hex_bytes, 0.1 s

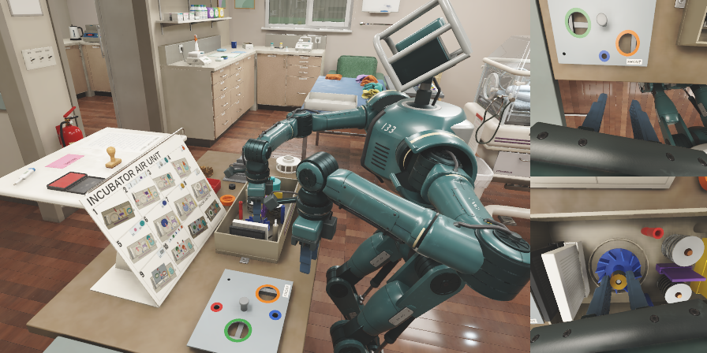R -14 561 855, 0 100 0, 4 0 100, 24. L 100 475 554, 0 100 1, 42 -1 91, 37. Base. Camera 630, 1 45 89, 100 -2 0

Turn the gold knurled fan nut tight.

7FA80280680380199BFFF800800800800800800A9B800800800
